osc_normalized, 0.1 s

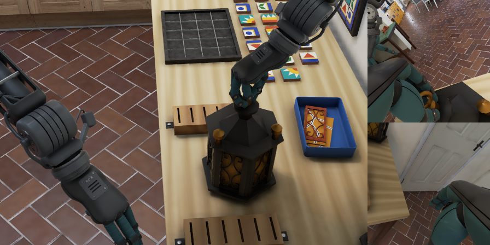R 265 -260 1005, 1 0 -100, 98 17 1, 96, tips 15 -12 123, 21 106 124, 4 106 125, -13 107 122. L 213 133 1056, 1 -1 -100, 30 95 -1, 10, tips 17 -32 124, 24 -57 126, 6 -56 125, -10 -42 56. Base. Camera 733 -498 1752, -55 47 -69, 65 76 0

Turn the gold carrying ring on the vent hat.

[0.000, 0.000, 0.000, 0.000, 0.000, 0.000, -1.00, 0.000, 0.000, 0.000, 0.000, 0.000, 0.000, 0.000, 0.000, 0.000, 0.000, 0.000, 0.000, 0.000, 0.000, 0.000, -0.005, -0.009, -0.097, 0.99, 0.000, 0.000, 0.000, 0.000, 0.000, 0.000, 0.000, 0.000, 0.000, 0.000, 0.000, 0.000, 0.000, 0.000, 0.000]
